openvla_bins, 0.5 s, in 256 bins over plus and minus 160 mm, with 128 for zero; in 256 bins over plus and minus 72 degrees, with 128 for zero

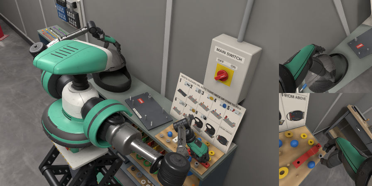R 292 323 1229, -1 78 63, 89 30 -35, 29, tips 15 25 124, 24 69 125, 6 69 125, -10 41 66, -22 39 60. L -182 -256 1584, -1 78 62, -86 32 -41, 96, tips 15 12 123, 21 -106 124, 4 -106 125, -13 -107 122, -28 -104 102. Base. Camera 1095, 0 -78 -62

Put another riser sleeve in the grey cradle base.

129 136 132 128 130 129 77 128 128 128 128 128 128 128 128 128 128 128 128 128 128 128 128 128 128 128 128 128 255 128 128 128 128 128 128 128 128 128 128 128 128 128 128 128 128 128 128
